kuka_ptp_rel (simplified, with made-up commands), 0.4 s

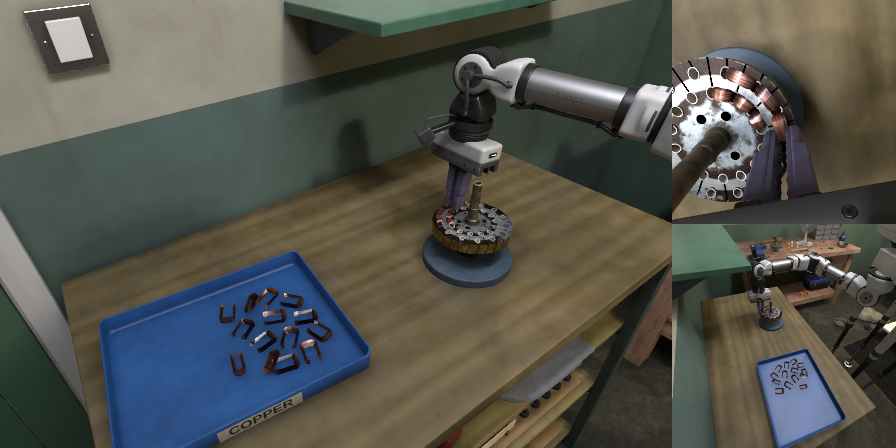R joints 53 97 -86 87 -78 93 -73, 792 -75 96, -3 9 -100, 95 30 0, 7. Torso joints 561. Base. Camera 202 284 522, 79 -18 -58, -26 -97 -5

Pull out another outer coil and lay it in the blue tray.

PTP_REL {A1 0.13, A2 3.97, A3 2.44, A4 1.45, A5 0.78, A6 1.52, A7 1.92}
GRIP(0.0)
